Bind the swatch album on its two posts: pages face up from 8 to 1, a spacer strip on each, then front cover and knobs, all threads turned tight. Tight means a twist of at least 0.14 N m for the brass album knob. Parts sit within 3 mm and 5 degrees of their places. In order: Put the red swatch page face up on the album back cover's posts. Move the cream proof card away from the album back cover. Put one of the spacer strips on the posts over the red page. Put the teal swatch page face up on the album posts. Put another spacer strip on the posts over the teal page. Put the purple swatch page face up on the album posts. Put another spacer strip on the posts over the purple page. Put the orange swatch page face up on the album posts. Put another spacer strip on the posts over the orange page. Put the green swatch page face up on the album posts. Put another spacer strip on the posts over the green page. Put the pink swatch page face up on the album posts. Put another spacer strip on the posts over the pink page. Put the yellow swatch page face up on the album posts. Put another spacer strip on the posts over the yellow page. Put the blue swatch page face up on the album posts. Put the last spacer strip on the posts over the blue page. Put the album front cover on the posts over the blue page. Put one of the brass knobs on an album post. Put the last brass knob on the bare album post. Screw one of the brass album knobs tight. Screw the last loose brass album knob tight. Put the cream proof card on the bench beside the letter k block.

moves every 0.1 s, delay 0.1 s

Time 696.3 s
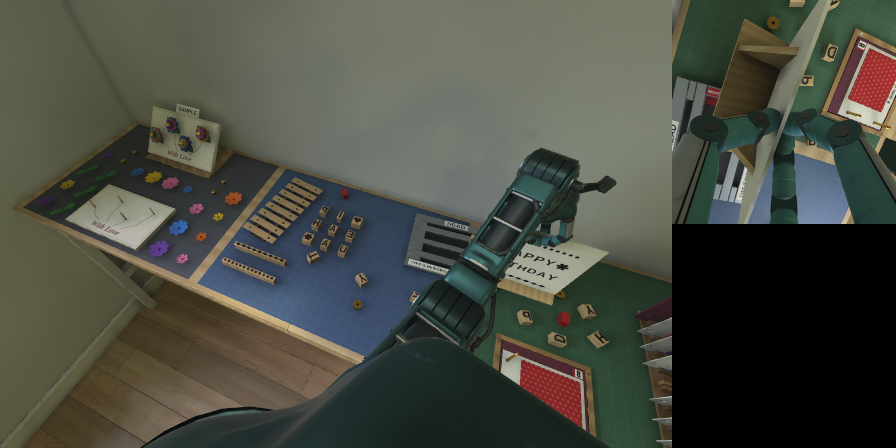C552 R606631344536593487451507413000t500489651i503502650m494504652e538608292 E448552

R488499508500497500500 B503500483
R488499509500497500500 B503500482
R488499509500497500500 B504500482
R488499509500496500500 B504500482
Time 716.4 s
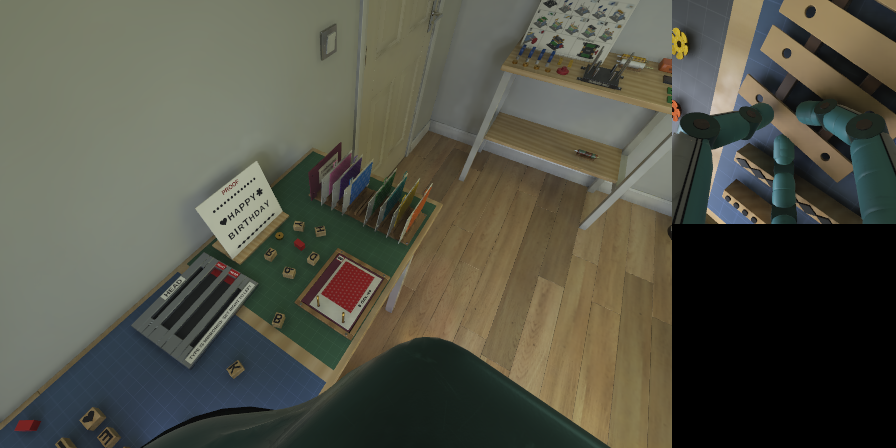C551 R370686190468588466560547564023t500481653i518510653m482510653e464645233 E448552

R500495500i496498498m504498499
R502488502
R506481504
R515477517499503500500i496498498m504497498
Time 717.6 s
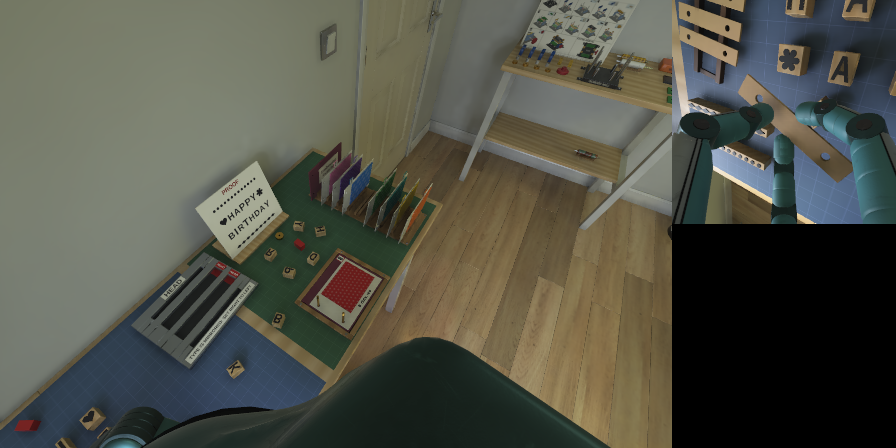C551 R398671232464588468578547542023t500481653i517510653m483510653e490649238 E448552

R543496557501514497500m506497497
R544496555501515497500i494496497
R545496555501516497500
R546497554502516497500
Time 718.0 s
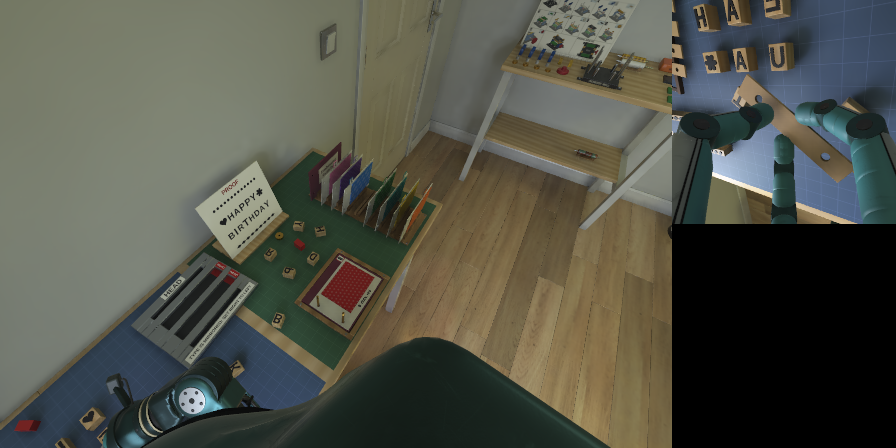C552 R415669255461589475586545524022t500481653i517510653m483510652e497648231 E448552

R547497554503516497500i493496497m506496498
R549496553503517497500
R550496551503517497500m507496498
R551496550503517498500m507496497
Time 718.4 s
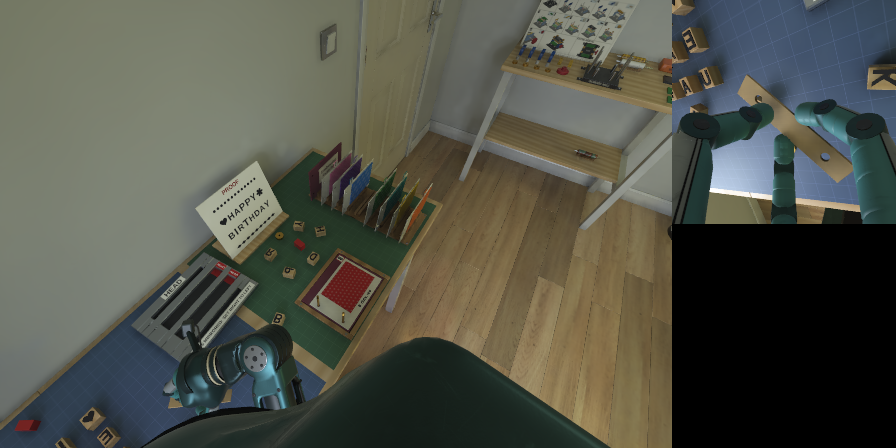C551 R435667278459590488591542504022t500481653i517510653m483510653e493648227 E448552

R552497549503517499500
R554497548504517499500i493496497m508496497
R555497546504517499500
R557497545504517499500
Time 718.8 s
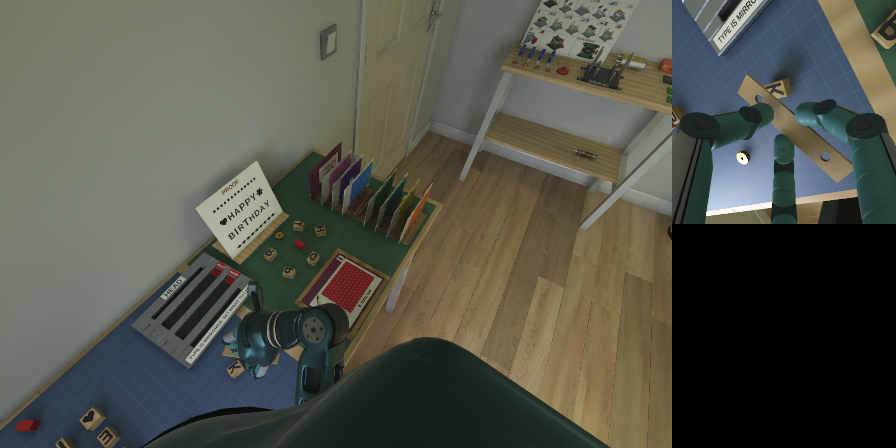C551 R457665298458591502589542484022t500481653i517510653m483510653e489649234 E448552

R558498543503518500500m508495496
R559502542504519501500i492496497
R559506540504520502500
R550509533504518502500
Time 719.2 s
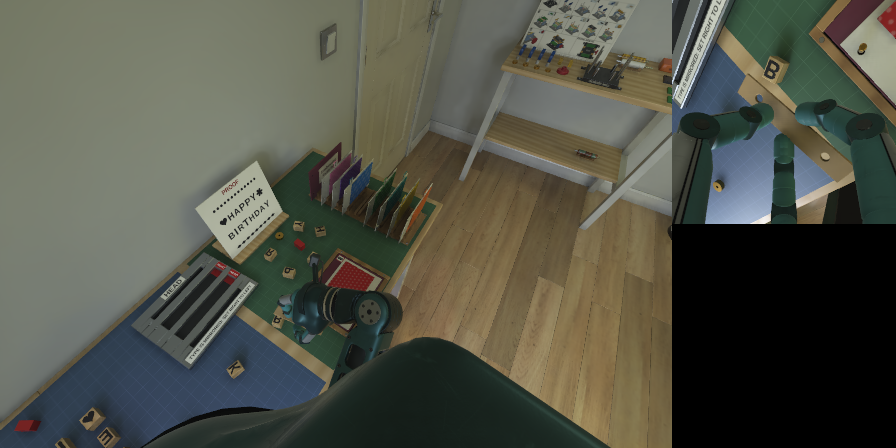C552 R481665316459589517582545463022t500481653i517510653m483510653e492648244 E448552

R534511521503513502500
R518509511501508501500i491495496
hold
R501501502
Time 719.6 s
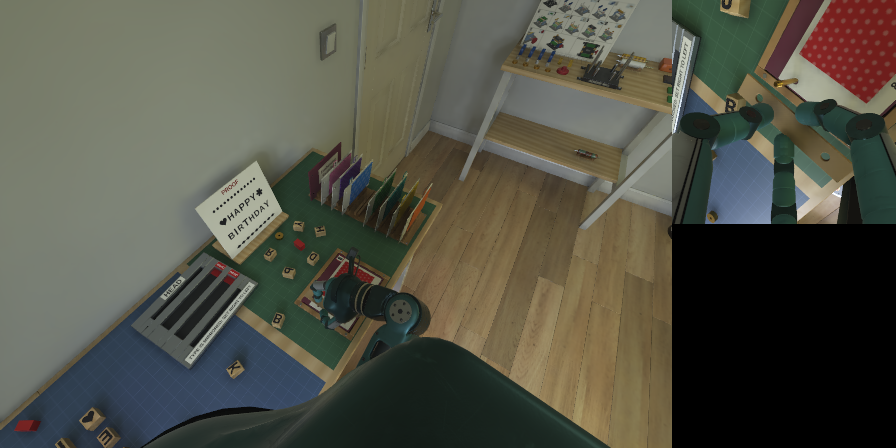C552 R493669324460588526573548451022t500481653i517510653m483510653e496648248 E448552

Rm508495496
hold
Ri491495496
R502502502500499500500i490494496
R505505507500497500500
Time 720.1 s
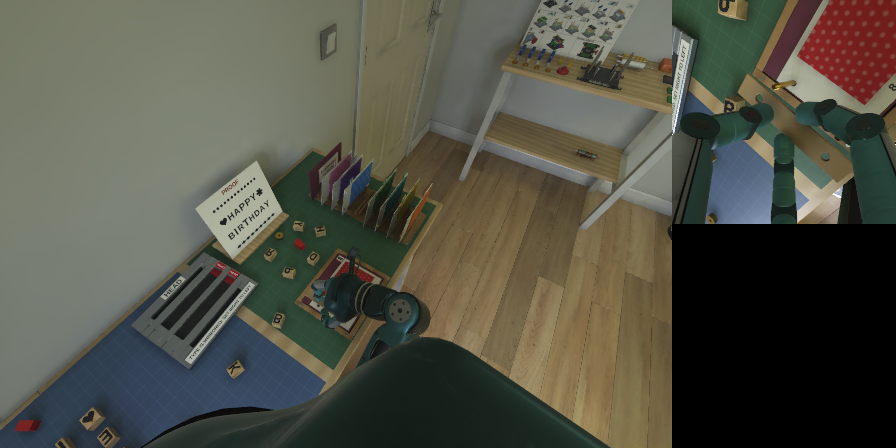C552 R493669324460588526573548451022t500481653i517510653m483510653e496648248 E448552

R506507509500497501500
R504506506i490494495
R501505501
R500504499
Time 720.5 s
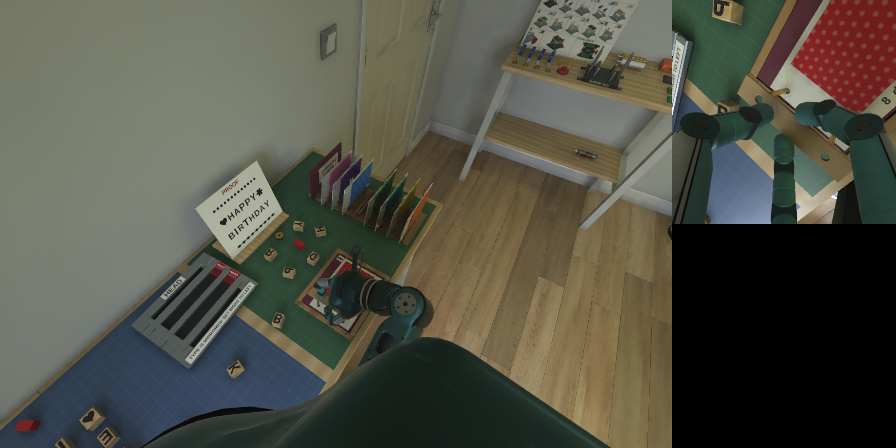C552 R495672327458588524574548454022t500481653i517510653m483510653e498647251 E448552

R499505499m509495495
R500507500
R500507500m510494495
hold
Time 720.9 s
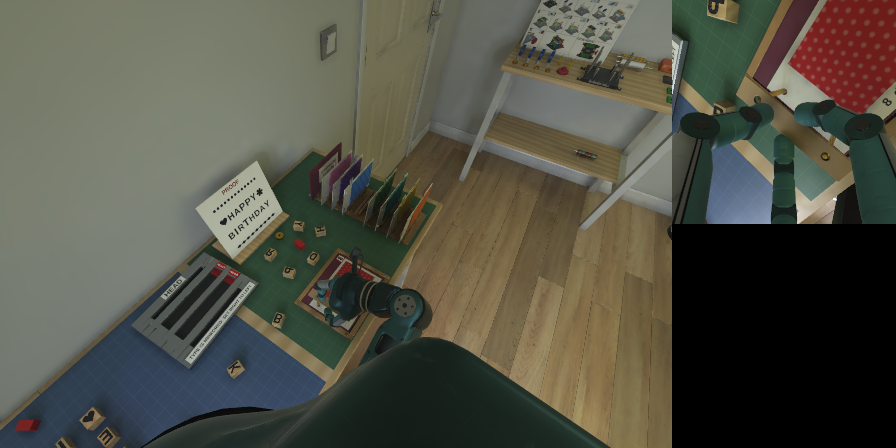C551 R495674327458588525574548454022t500481653i516509653m483510652e498647250 E448552

hold
hold
R500502500499501500500i490494495
R500506501498502500500
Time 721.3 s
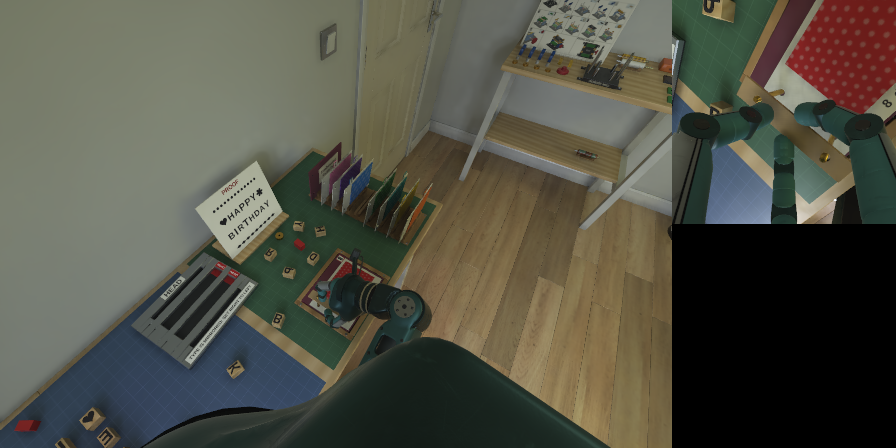C552 R495675327458588525574548454022t500481653i516510653m483510652e497647250 E448552

R500512501m511494496
R500517501
R500519500
R500516500t500497500i493496495m509495495
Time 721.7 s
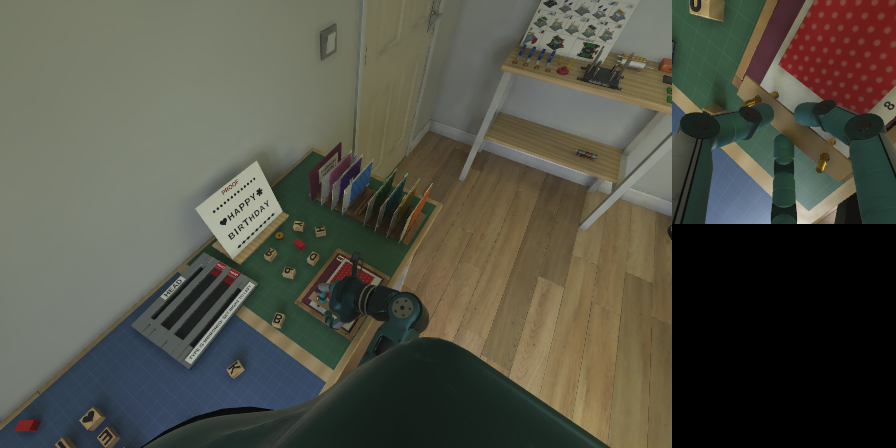C552 R495679327459588524573548451022t500481653i516509653m483510653e497648249 E448552

R500510500t500496500i495497495m507496495
Rt500496500i496498495m506496495
Rm505497496
Rt500498500i498499497m504498497
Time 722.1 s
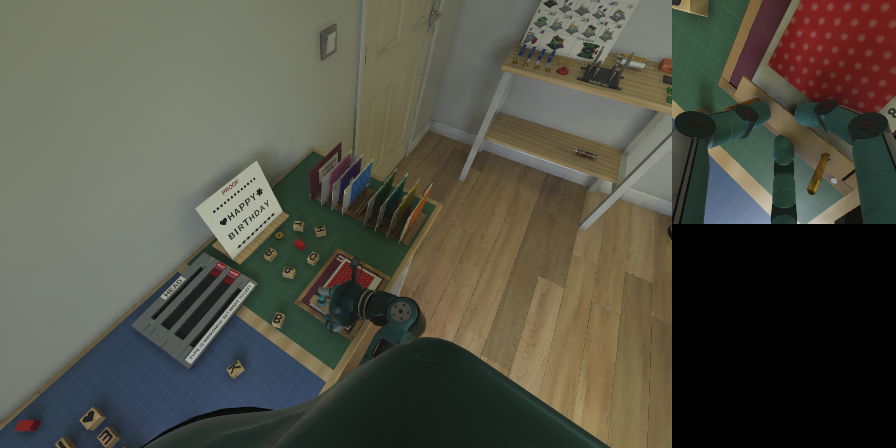C551 R495684327459588524573548452025t500478653i517510651m483510652e497648249 E448552

R502499499t500497500i500500499m502499498
R503499498t500496500m501499498
R503498498i501501500m500500499
R503495498t500497500m499500499
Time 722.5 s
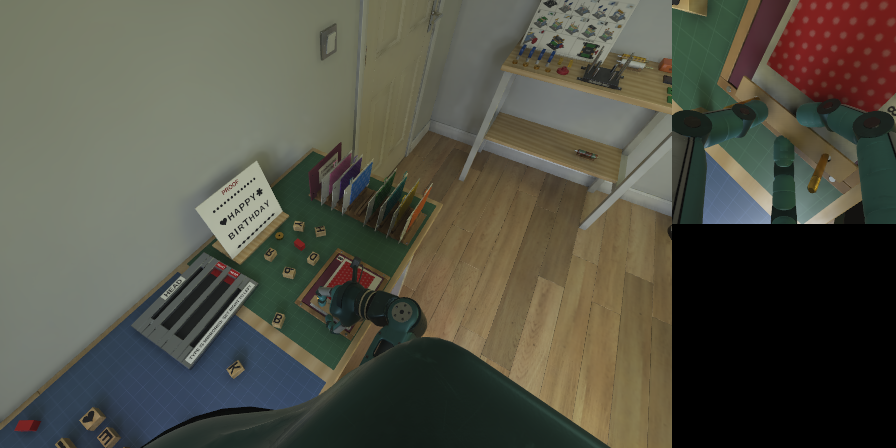C552 R495684327459588524573548452027t500476652i518511650m482510650e497648249 E448552

R504487498i502501501m498501500
R505479498t500503500i504502502m497502502
R504470498t500503499i501500501m500500501
R504464501501502500500t500504499i499499500m502499500
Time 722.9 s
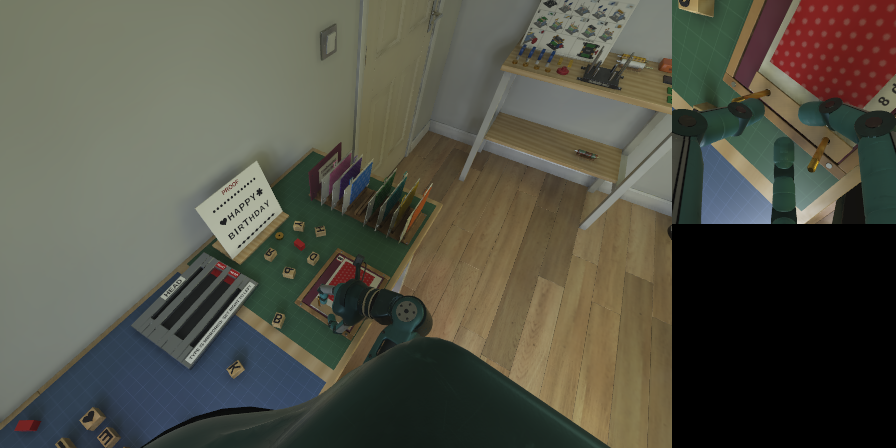C552 R497679326459588524573547452032t500473652i520512651m481511650e497648249 E448552

R507461517507513499500t500503500i498499501m501499501
R511464535513525498500t500503501m501499502
R515479549517531497500t500503501i498499502m501499502
R519496555518532495500t500504501i497498501m503498501
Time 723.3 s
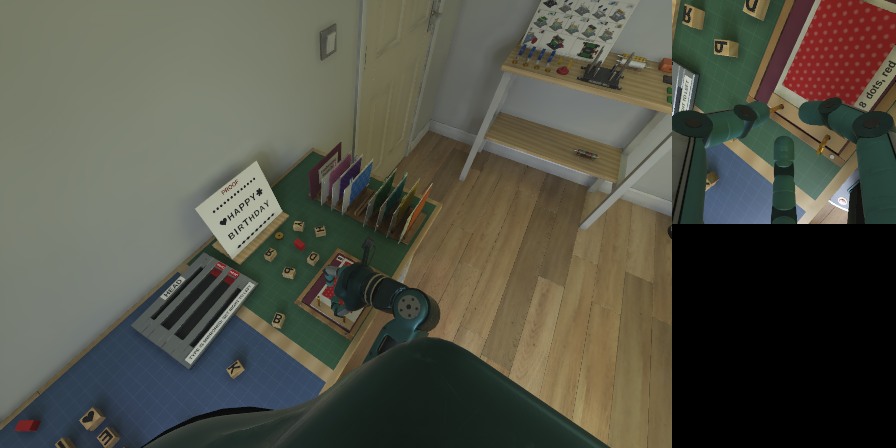C552 R500663333466586539565551444028t500478652i520511652m481511652e497648250 E448552

R521508556517531494500t500501500i499499500m502499500
R521512553516529493500t500505498i494497497m506496497
R521513549515527493500t500501500i498499500m501500500
R520512546515526493500
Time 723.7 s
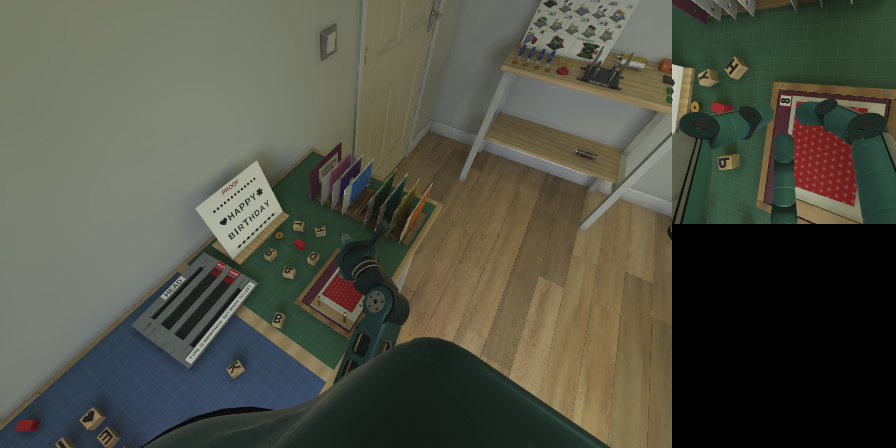C551 R509663357495574567541562434022t500481652i517510652m484509652e494648248 E448552

R518512541514525493500t500499501m498501501
R516511536512523494500
R514510530510521495500
R511508525509518495500
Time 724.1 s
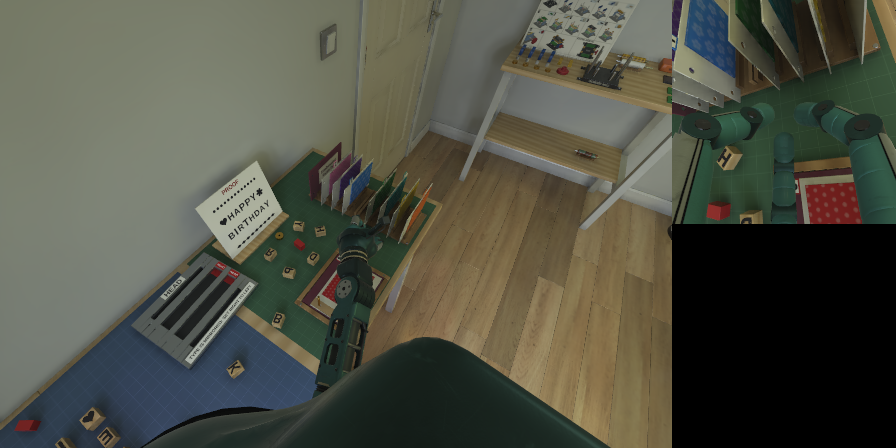C551 R518667375526559576524572435020t500482653i516509653m484509652e493647255 E448552

R507506517506513496500
R504504510503509497500
hold
R501501501
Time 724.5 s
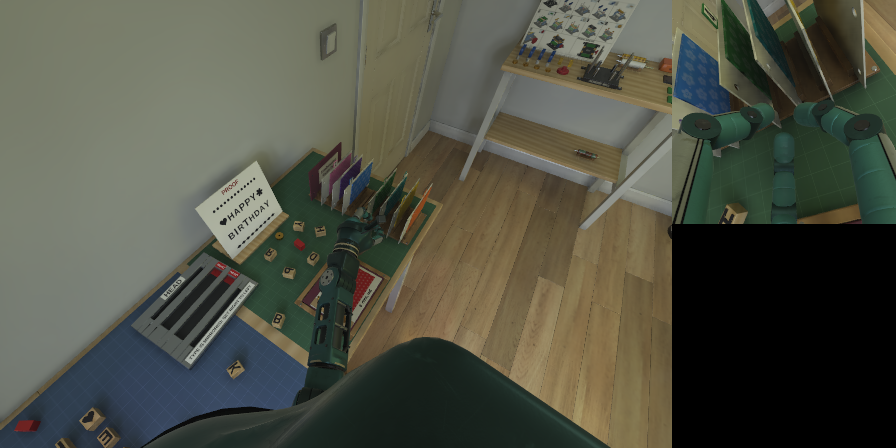C552 R522669383544550574515577439020t500482653i516509653m484509652e492645264 E448552

R501501499500500500500
hold
R500500500
R501501502
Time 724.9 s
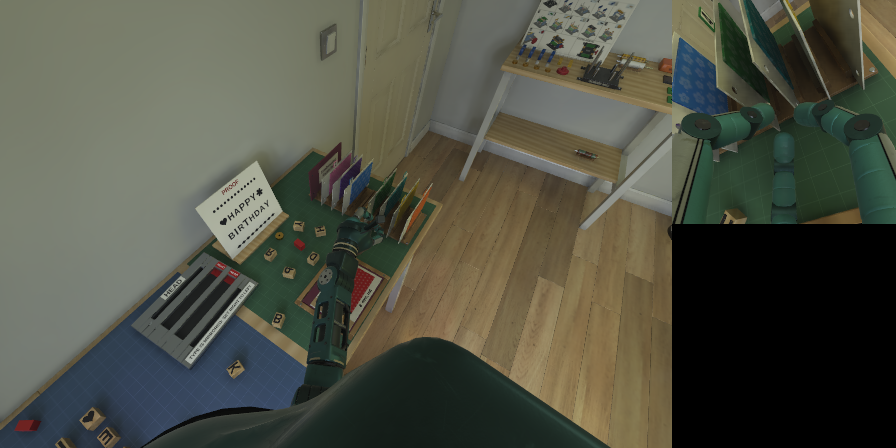C551 R522670383545550574515578439020t500482653i516509653m484509652e492644264 E448552

R507507511
R514514519501500500500
R515515522
R512513519t500503500i497498500m502499500
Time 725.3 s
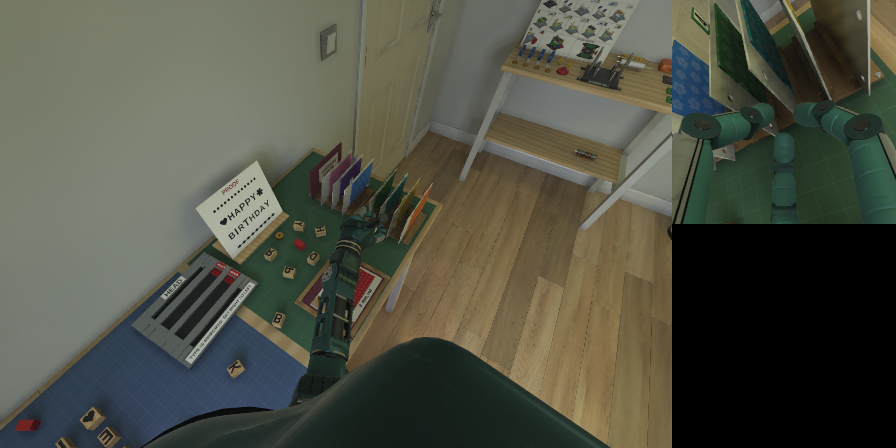C551 R525672387545550574515578439020t500482653i516509653m484509652e494642270 E448552

R507508513t500506500i495497500m504498500
R504504507
Rt500506500i495497500m504497500
Rt500506500i495497500m504497500
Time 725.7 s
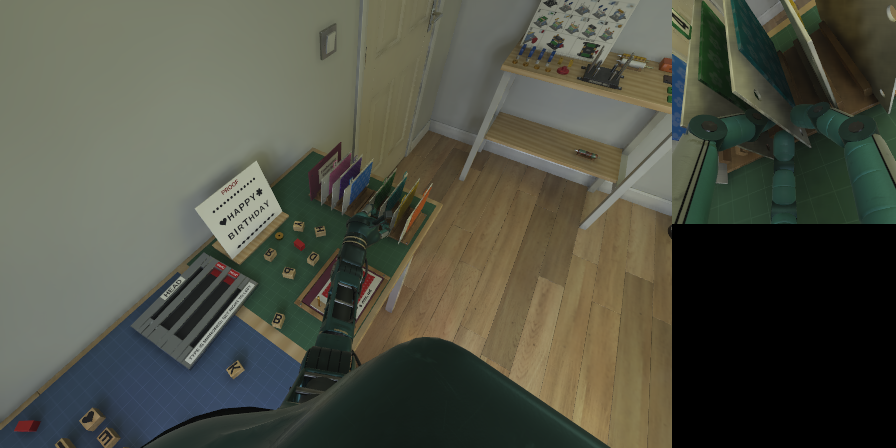C552 R528677393545549574515578439012t500487653i512507653m487508653e496638278 E448552

Rt500506500i495497500m504497500
Rt500506499i498499499m505497500
R500501500t500505499m505497500
Rt500502499m505497500
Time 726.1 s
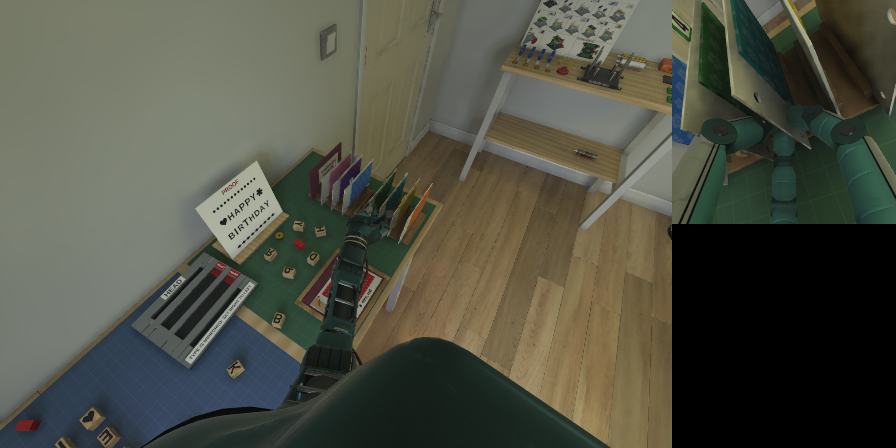C551 R528676393545549574515578439004t500491654i510506654m491505653e496638278 E448552

R500500500t500512493i483490490m513492491
R498496497t500524485i469482477m527485477
R496490494t500533475i460477461m536479461
R491483486
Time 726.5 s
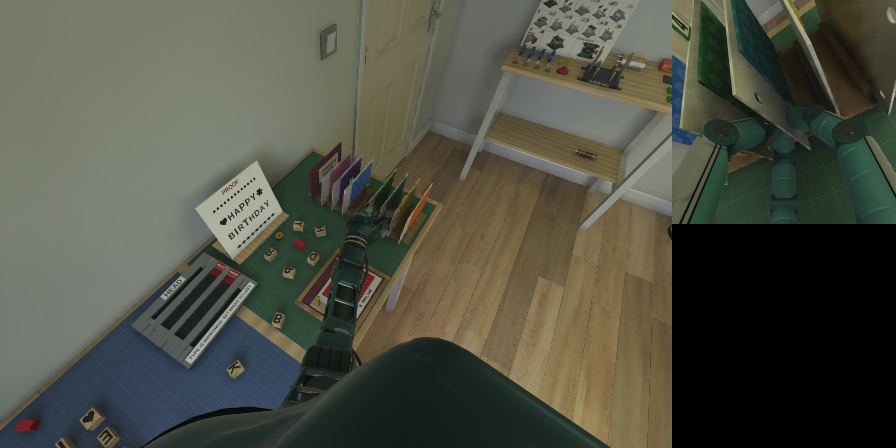C552 R528676393545550574515578439000t500494652i509505653m494504652e496639277 E448552

R486477478m535480464
R486467475500497493500i462478463
R491457478501494485500
R496453482501493481500
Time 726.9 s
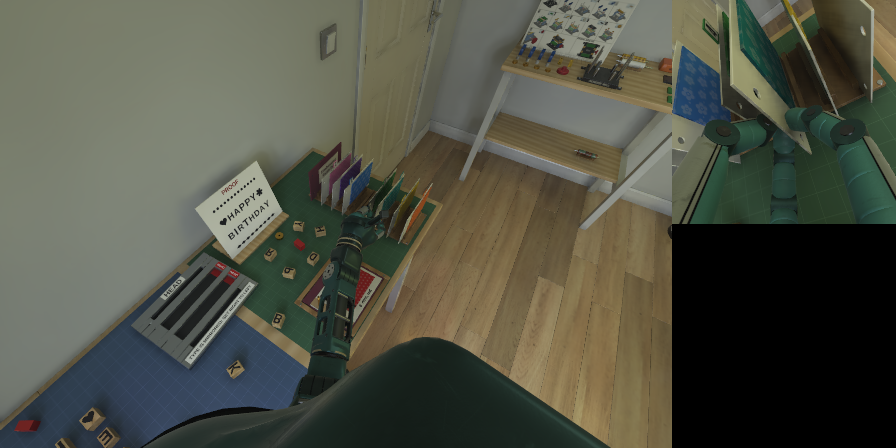C552 R524667385545548575518577439000t500495652i508505652m495503651e493644266 E448552

R496453485500492481500
R490454490496491480500
R483456493492490477500
R474464490487489475500
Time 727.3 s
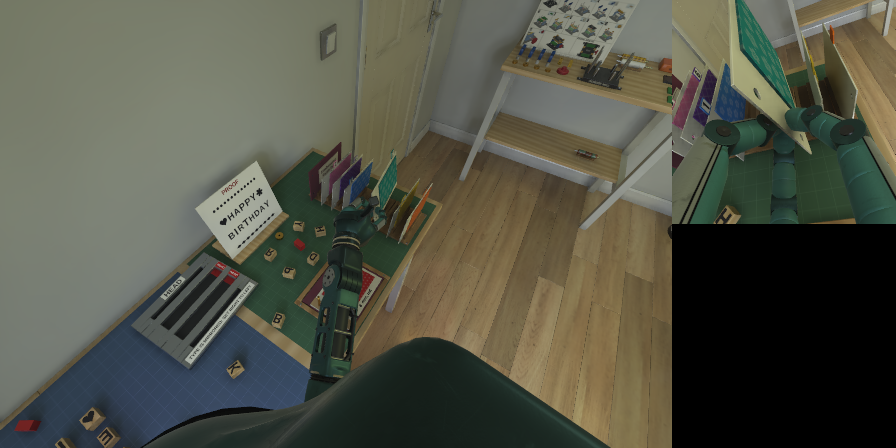C552 R521647379548536580546568442000t500495652i508505652m495503651e492646257 E448552

R465476484483489473500
R459488471480492473500
R457497457478495474500
R464508447475498476500
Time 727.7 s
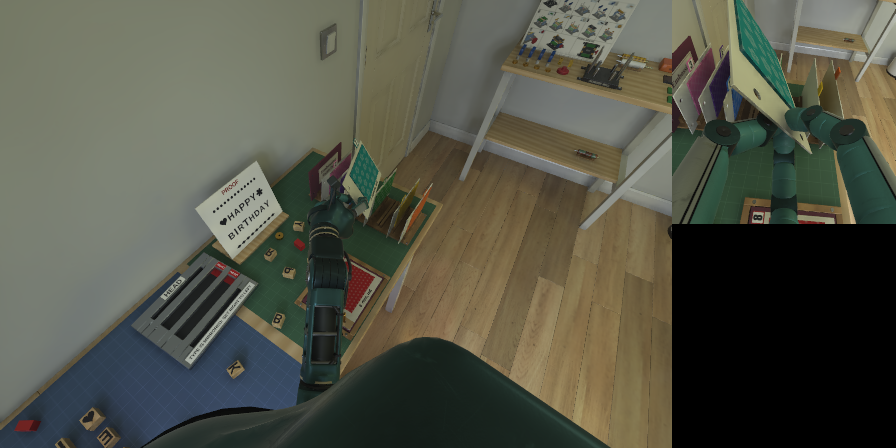C552 R508636371550536579573531439000t500495652i508505652m495503651e490647254 E448552

R474519443473500478500
R486530446471503480500
R495538451470504481500
R502544456469505481500
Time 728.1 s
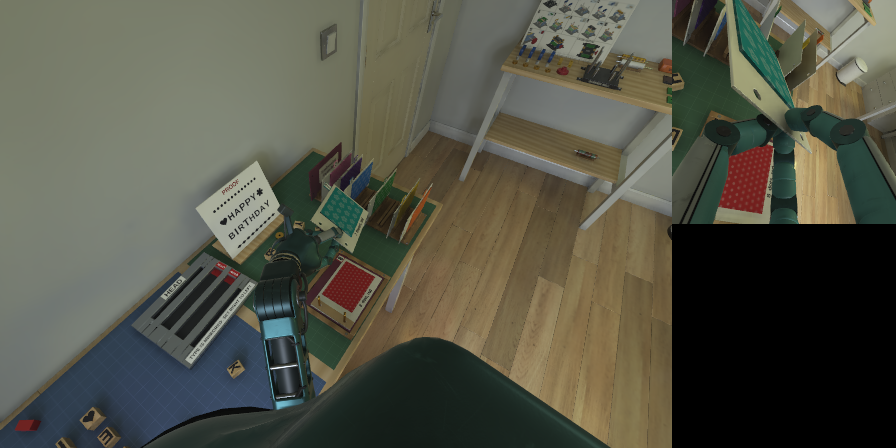C551 R497643348563544564576482438000t500495652i508505652m495503651e488648245 E448552

R504546461469505482500
R504536471475505486500
R502522483484503492500
R501511493492502497500i462478462
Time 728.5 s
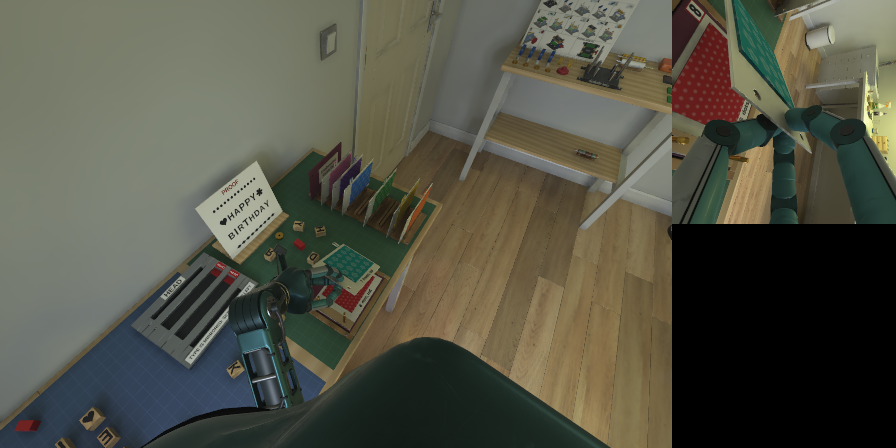C552 R499660331578547541562440449000t500495652i508505652m495503651e487649243 E448552

R500504498497501499500
R500501500
hold
hold
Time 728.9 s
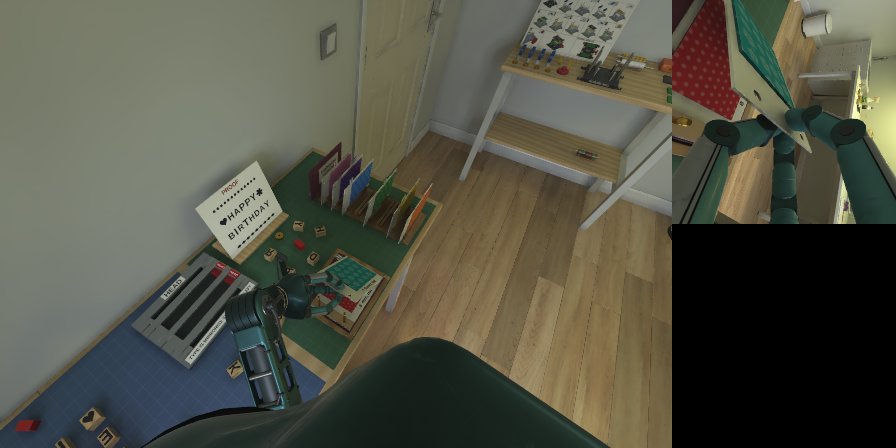C552 R499662329581547536559435452000t500495652i508505652m495503651e487648244 E448552

R499505498500498500500
R498510495500497501500
R498511494499498502500
R498506497499500504500
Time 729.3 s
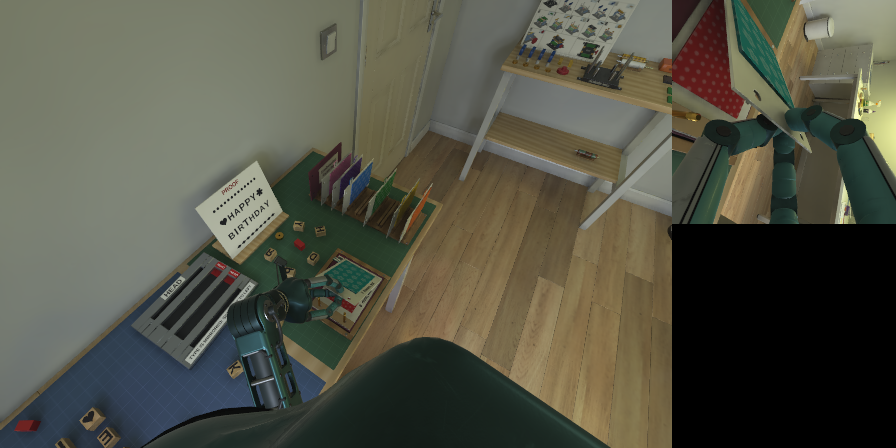C552 R499665328579548538561435454000t500495652i508505652m495503651e488649241 E448552

R498506497497502506500
R497507497495504508500
R496510496493504510500
R496512495490502511500
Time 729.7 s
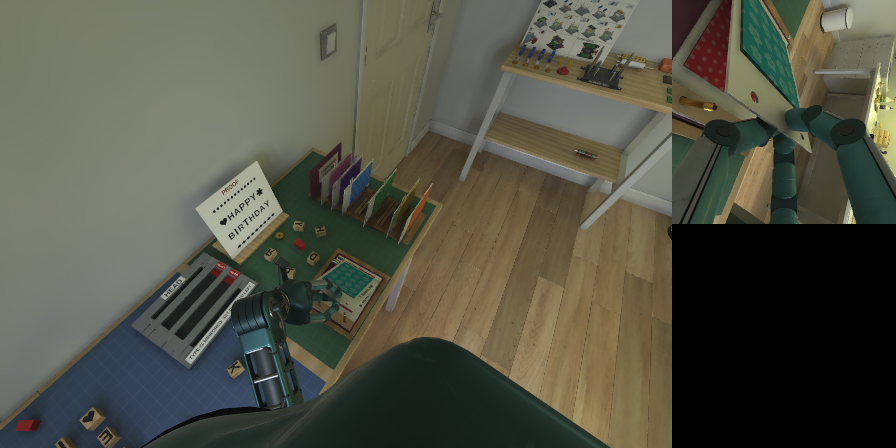C551 R497668327576557532565439455000t500495652i508505652m495503652e488649242 E448552

R497513495488499510500
R498513495487497509500
R499511496489497507500
hold
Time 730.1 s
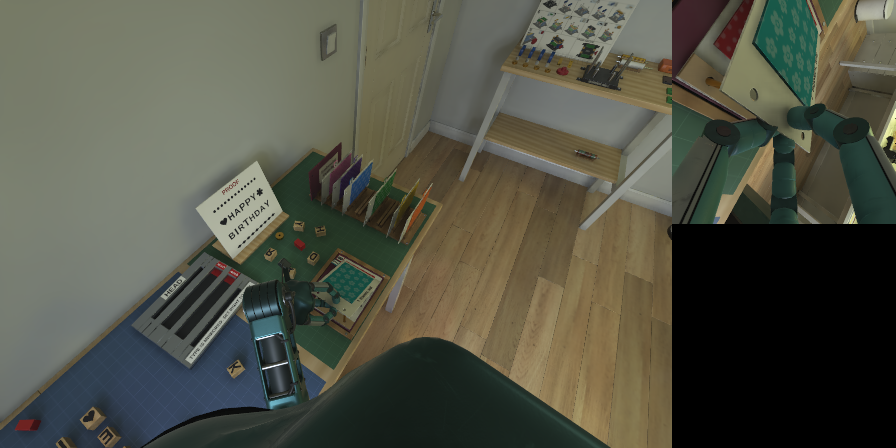C551 R496673325568569525573441465000t500495652i511506653m494503652e487648246 E448552

R500505499496500503500i458476461
Rm535480463
hold
hold
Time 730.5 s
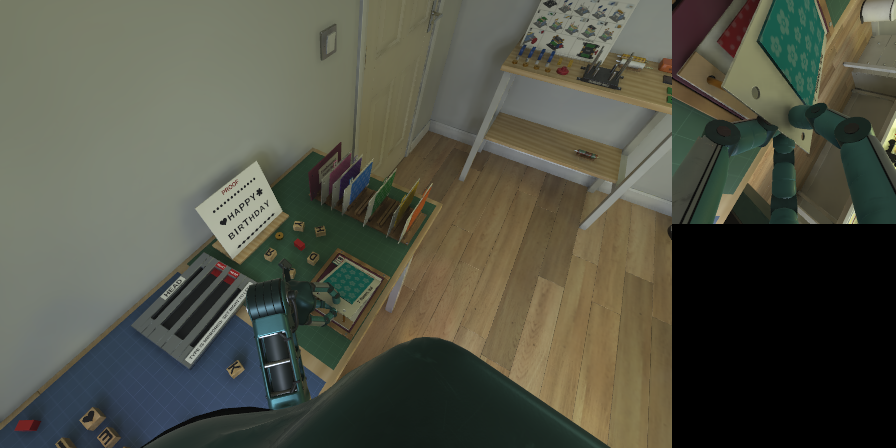C551 R496673325567570524574442466000t500495652i511507653m494503652e487648246 E448552

hold
hold
hold
hold
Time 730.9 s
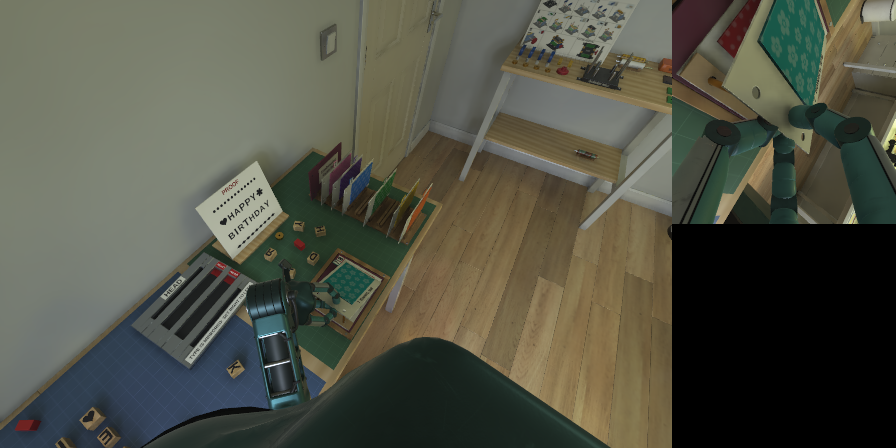C551 R496673325567570524574442466000t500495652i511507653m494503652e487648246 E448552

hold
hold
hold
hold
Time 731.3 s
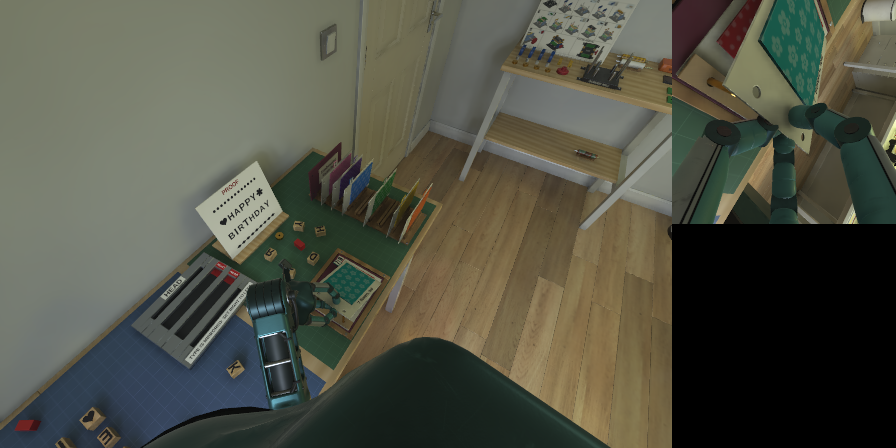C551 R496673325567570524574442466000t500495652i511507653m494503652e487648246 E448552

hold
R499506498498499501500
R499509497499498499500
R499510496500498499500
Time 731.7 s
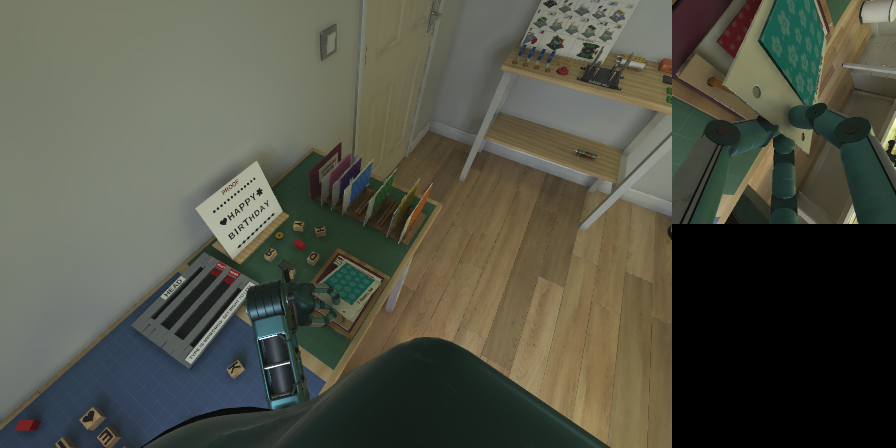C551 R496674324567569526573441466000t500495652i511507653m494503652e487648246 E448552

R500509497500499499500
R500511498501500499500
R499512499501500499500
R499510499500500500500
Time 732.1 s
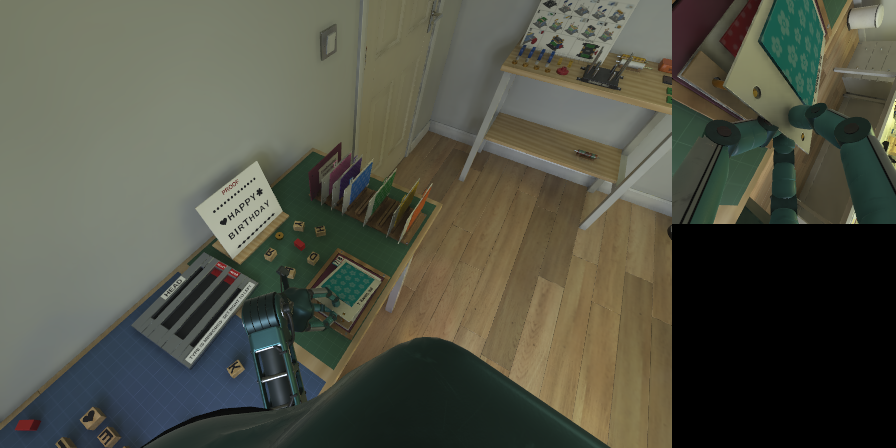C551 R496676324570565530571440463000t500495652i511507653m494503652e488649242 E448552

hold
R500505499
hold
R500505499497500501500
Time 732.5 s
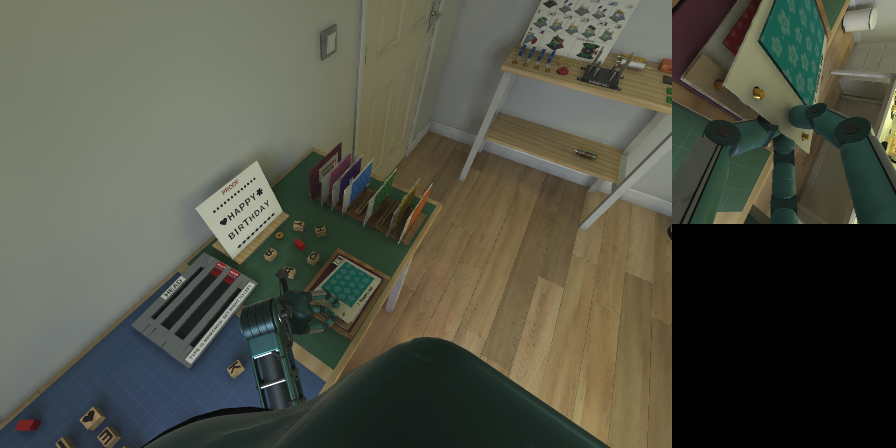C551 R496678324571563532570440462000t500495652i512507653m494503652e489649239 E448552

R501511499500500498500
R501517500503500496500
R500519500505500496500
R500516500504500497500t500529477i459476462m535480464
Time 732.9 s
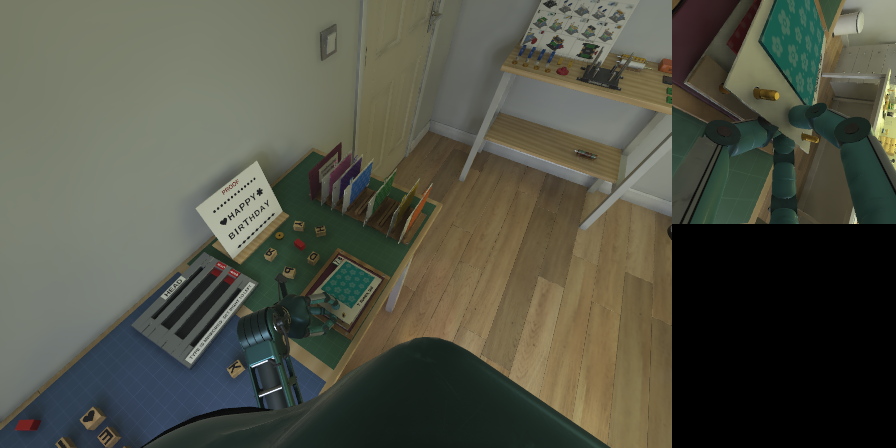C551 R496681324574556536567438458000t500495652i511507653m494503652e490649237 E448552

R501511499501500499500t500521484i466480472m527484475
R501507500t500504495i485491490m509495492
Rt500491501i500500499m495503500
Rt500489501i502501499m492504500
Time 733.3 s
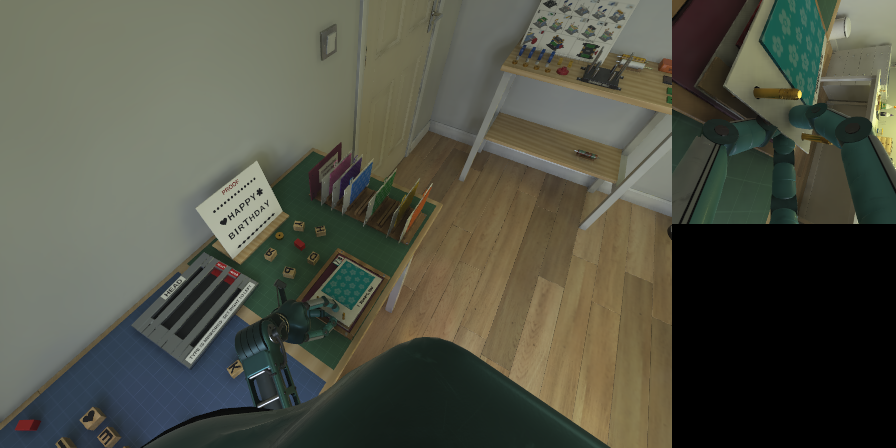C551 R496684324576552539565438455002t500494651i512507653m493504652e491649234 E448552

Rt500490502m492505501
Rt500490503m492504501
Rt500489504
Rt500488504m497502501
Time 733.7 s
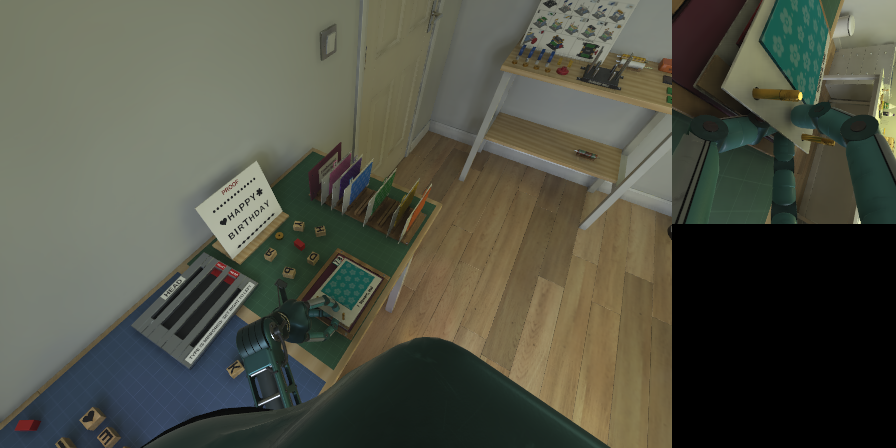C551 R496684324575554538566438456012t500490650i513508652m485508652e491649235 E448552

R498502498t500488504m500500501
R496502496t500487505m502499500
R494501491t500487505
R490499487t500483505i503502500m499501499
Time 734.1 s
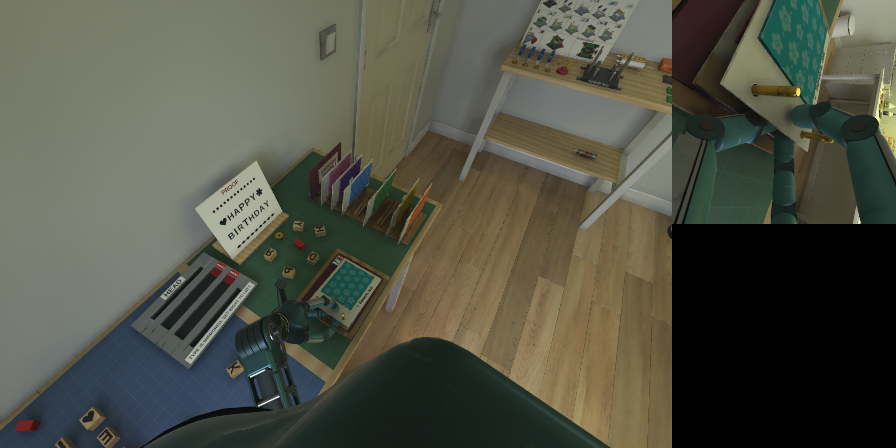C551 R495684323575554538566439456014t500488650i514508652m485509653e491649234 E448552

R490490486t500482504
R488481485499499501500t500484504
R474475477496493506500t500494500i506503500m495503500
R457477465492488512500t500503498
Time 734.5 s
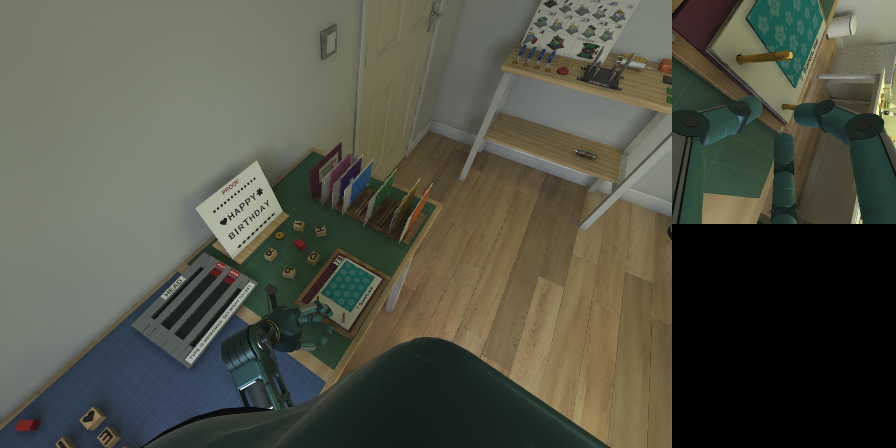C552 R491678317574556538567439458029t500469655i516509652m483510652e493648232 E448552

R447483458490485515500t500506497
R443491456489484516500t500506498
R442497456487484515500
R443501456487484514500
